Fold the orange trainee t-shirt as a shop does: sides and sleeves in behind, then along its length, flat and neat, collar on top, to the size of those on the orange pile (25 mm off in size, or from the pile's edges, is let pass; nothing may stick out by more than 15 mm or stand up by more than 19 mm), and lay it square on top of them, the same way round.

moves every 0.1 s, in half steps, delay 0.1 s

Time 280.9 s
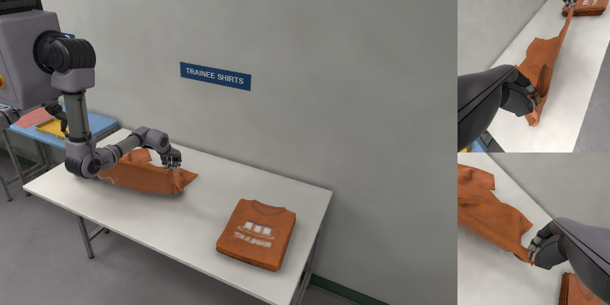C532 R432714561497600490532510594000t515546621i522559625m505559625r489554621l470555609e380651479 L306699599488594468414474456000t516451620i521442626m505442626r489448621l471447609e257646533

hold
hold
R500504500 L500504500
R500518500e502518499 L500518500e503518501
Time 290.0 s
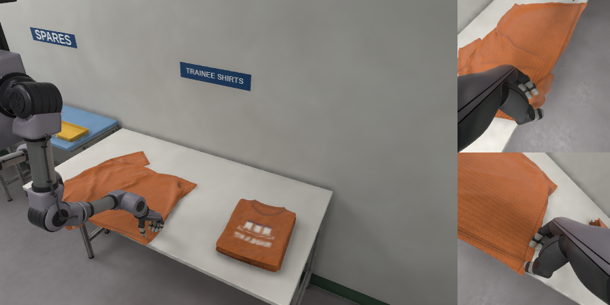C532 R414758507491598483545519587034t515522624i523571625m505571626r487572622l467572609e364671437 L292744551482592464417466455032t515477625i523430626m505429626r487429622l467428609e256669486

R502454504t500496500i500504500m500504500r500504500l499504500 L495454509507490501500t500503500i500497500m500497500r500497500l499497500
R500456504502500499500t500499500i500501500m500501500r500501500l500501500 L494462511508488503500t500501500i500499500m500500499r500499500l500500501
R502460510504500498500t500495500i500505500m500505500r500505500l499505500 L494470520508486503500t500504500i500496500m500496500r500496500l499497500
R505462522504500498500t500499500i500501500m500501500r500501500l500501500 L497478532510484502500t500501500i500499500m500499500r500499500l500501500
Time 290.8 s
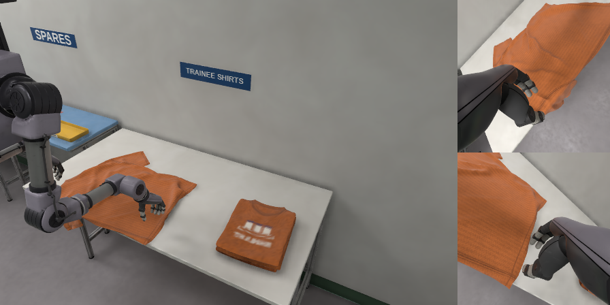C532 R417741518494599488545513588047t515516624i523578625m505578625r486578622l465578609e363671439 L292732567487596475431474433043t515482625i523424626m505424625r487424622l466424610e254669489

R511480559505500498500t500496500i500504500m500504500r500504500l499504500 L511492578514480498500t500504500i500496500m500497500r500497500l499496500
R510486557504500498500t500499500i500501500m500501500r500501500l500501500 L510494577514482498500t500501500i500499500m500499500r500499500l500499500
R510492552504500498500t500496500i500504500m500504500r500504500l499503500 L511500569513484499500t501504500i500496500m500496500r500496500l499496500
R509496549t500499500i500501500m500501500r500501500l500501500 L511504565512486497500t501501500i500499500m500499500r500499500l500499500
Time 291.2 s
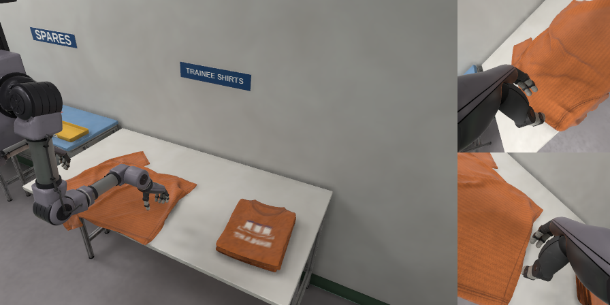C532 R419738530495600492545509589053t515513624i524581625m505581625r486581622l465581609e364673449 L294731584492598483441482422049t515485625i523421626m505421625r486421622l465421610e257671498

R510496548t500497500i500503500m500503500r500503500l499503500 L513506564512486497500t500504500i500496500m500496500r500496500l499496500
R510496548502500499500t500499500i500501500m500501500r500501500l500501500 L512510562512488497500t500501500i500499500m500499500r500499500l500499500
R510496546t500498500i500502500m500502500r500502500l500502500 L514512557510488498500t500504500i500496500m500496500r500496500l499497500
R508498542502500499500 L513514553510490498500t500501500i500499500m500499500r500499500l500499500
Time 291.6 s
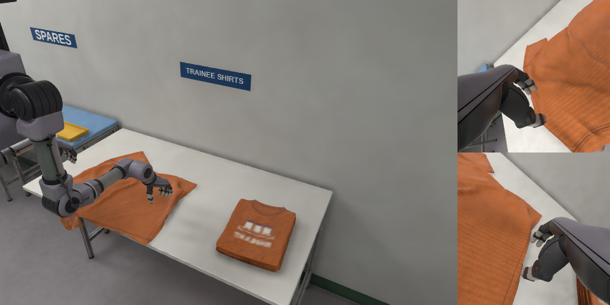C532 R421737541496600493545508589057t515511624i524583625m505583625r486583622l464584609e366673458 L297733598495599490448489415054t515488625i524418626m505418625r486418622l465418610e261673507

R507498541t500498500 L514514551509490496500t500503500i500498500m500498500r500498500l500498500
R507498536501500497500 L511514545507492497500m500499500r500499500
R507498530 L511514539507494497500
R504500524 L509512531505496498500r500499500
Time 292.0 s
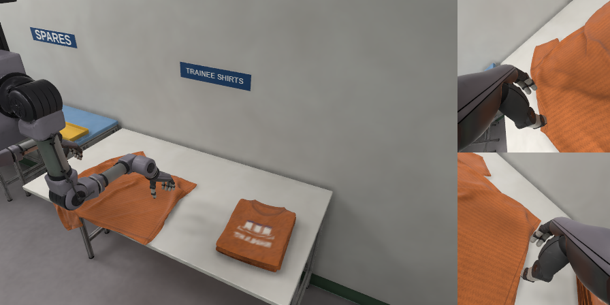C532 R423737549497600493546507589059t515509624i524584625m505584625r486584622l464585609e368673466 L300736608499600496453495412059t515490625i524417626m505416625r486416622l464416610e265673514

R502500514 L505506517
L501502506503498501500
R500500500
L499502498500500500500
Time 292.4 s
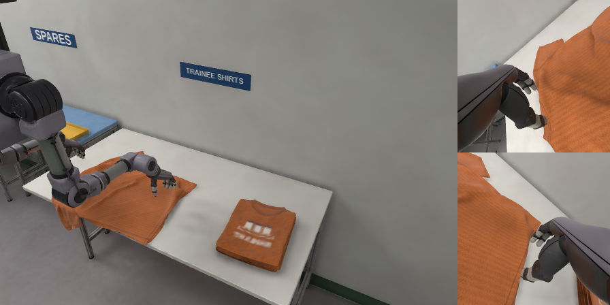C532 R423737551497600493546507589060t515509624i524584625m505584625r486584622l464585609e368672468 L301737610499600497454497411059t515490625i524417626m505416625r486416622l464416610e266673515

hold
hold
B501500500
B507500500
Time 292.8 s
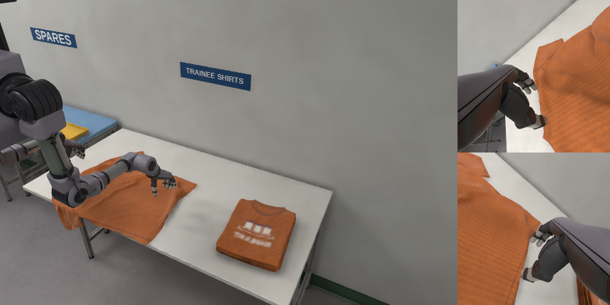C532 R423737551497600493546507589060t515509624i524584625m505584625r486584622l464585609e368672468 L301737611499600497454497411059t515490625i524417626m505416625r486416622l464416610e266673515

B519500500
B533500500
B545500500
B553500500
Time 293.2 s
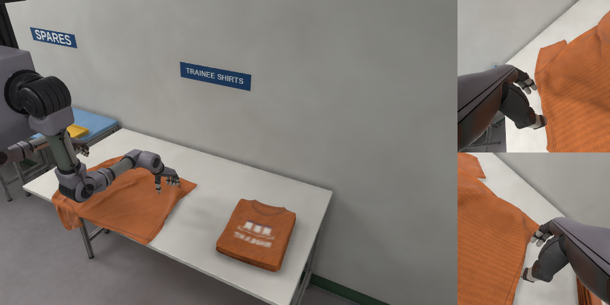C532 R429737562497600494546507589060t515509624i524584625m505584625r486584622l464585609e374672479 L307737622499600497454497411059t515490625i524417626m505416625r486416622l464416610e272673527

B559500500
B562500500
B563500501
B559500501
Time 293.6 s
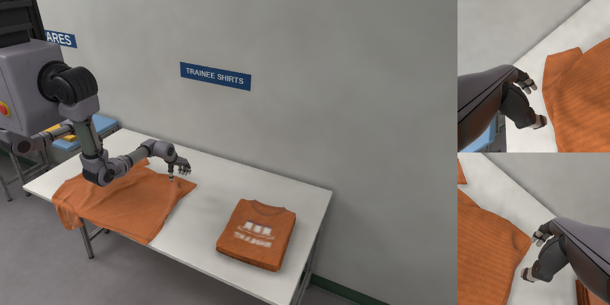C532 R441736586497600494545507589060t515509624i524584625m505584625r486584622l464585609e386672502 L318737645499600497454497411059t515490625i524417626m505416625r486416622l464416610e284673550

B551500500
B541500500
B528500500
B515500500
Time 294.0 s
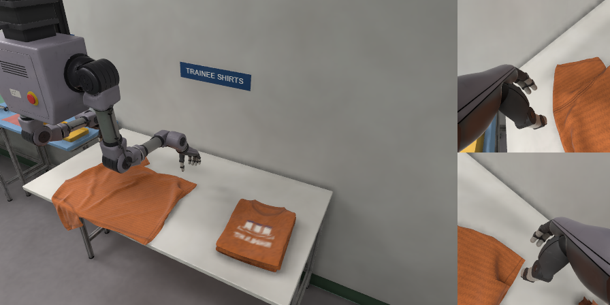C532 R449736603497600493545507589060t515509624i524584625m505584625r486584622l464585609e395672519 L327737662499600497454497411059t515490625i524416626m505416625r486416622l464416610e292673566

hold
hold
hold
hold
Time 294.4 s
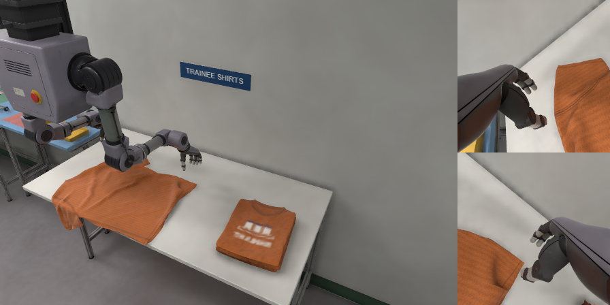C532 R450737603497600493545507589060t515509624i524584625m505584625r486584622l464585609e395672520 L327737662499600497454497411059t515490625i524416626m505416625r486416622l464416610e293673567

hold
hold
hold
R500510500e500510500 L500510500e500510500
R500526500e500526500 L500526500e500526500
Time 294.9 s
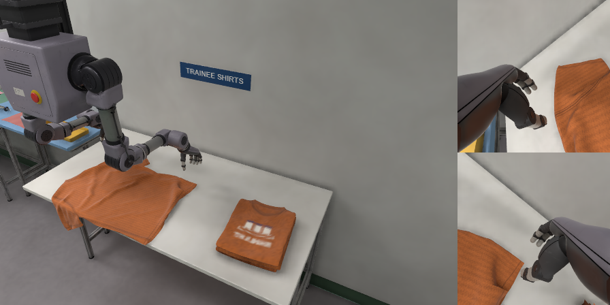C532 R450737603497600493545507589060t515509624i524584625m505584625r486584622l464585609e395673520 L327737663499600497454497411059t515490625i524416626m505416625r486416622l464416610e293673567

R500542500e500538500 L500542500e500538500
R500550500e501542502 L500550500e501542502
R500550500e500542500 L500550500e501542502
R500544500e500542500 L500544500e500542500
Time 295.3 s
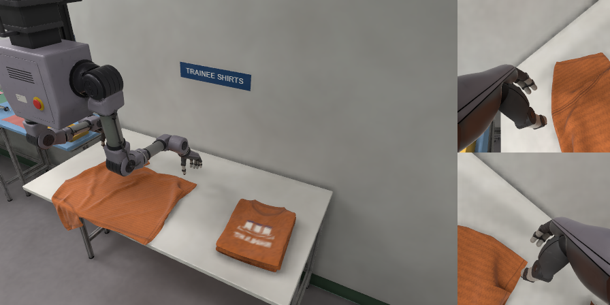C532 R450746603497600493545507589060t515509624i524584625m505584625r486584622l464585609e395682520 L327747663499600497454497411059t515490625i524416626m505416625r486416622l464416610e293682568

R500540500e500542500 L500540500e500542500
R500534500e499542498 L500534500e499542498
R500518500e499532498 L500518500e497532497
R500506500 L500506500
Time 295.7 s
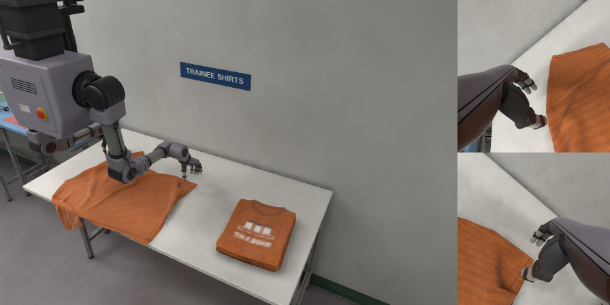C532 R450754603497600493545507589060t515509624i524584625m505584625r486584622l464585609e395690520 L327755663499600497454497411059t515490625i524416626m505416625r486416622l464416610e293690567

hold
hold
hold
Rt500501500i500499500l500499500 L499502498l500499500
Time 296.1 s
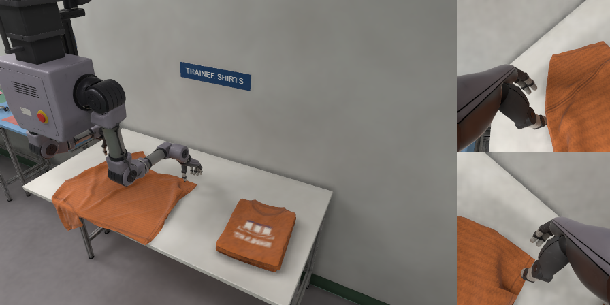C532 R450754603497600493545507589060t515509624i524584625m505584625r486584622l464585609e395690520 L327755663499600497454497411059t515490625i524416626m505416625r486416622l464416610e293691567

R504504498t500504500i500496500m500496500r500496500l501496500 L499504494t500497500i500504500m500504500r500504500l501503500
R505508498t500505500i500495500m500495500r500495500l501495500 L497506488502500499500t500496500i500505500m500505500r500505500l501504500
R509510496t500505500i500495500m500495500l501495500 L496508482m500505500
R509512496502500499500t500504500i500496500m500496500r500496500l501496500 L496512480502500499500t500496500i500503500m500504500r500504500l501503500
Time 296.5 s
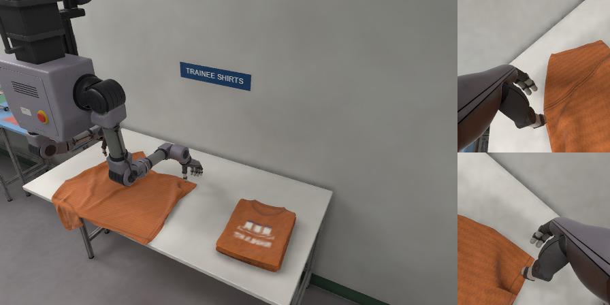C532 R451756602497600493545507589051t515514624i523579625m505579625r486580622l465580609e396690519 L327756660499600498454498411052t515487625i523421626m505421625r486420622l465419610e292691565

R509514496i500499500m500499500r500497500 L496514480504500498500t500500499i500501500m500501500l501503500
R507516497t501512498i500494499m500497499 L496516482504500498500t500492499i500505499m500502499
R507518497t500501500i500499500m500499500 L497518484504500498500t500499500i500501500m500501500l500499500
R507518497502500499500t501506500i500496500m500497500 L499518487504500498500t500497500i500502500l500500499
